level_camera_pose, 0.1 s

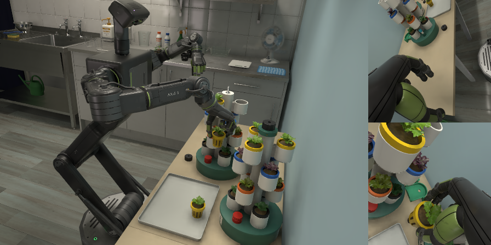R 155 483 907, 1 100 1, 96 -1 29, 46, tips 15 15 124, 24 76 125, 6 76 125, -10 42 56, -22 42 51. L 87 470 1568, 0 100 0, -17 0 98, 61, tips 15 -8 124, 24 -85 126, 6 -85 125, -10 -40 66, -22 -39 59. Base. Camera 734, 2 44 90, 100 -6 0
R539621477501600501596499529046t500500500i500500500m500500500r500500500l500500500 L522617642500600500483500598061t500500500i500500500m500500500r500500500l500500500 B500500500

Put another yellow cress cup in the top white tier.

R541608480501600501594499533031t501512498i499494500m500494499 L522617642500600500483500598062
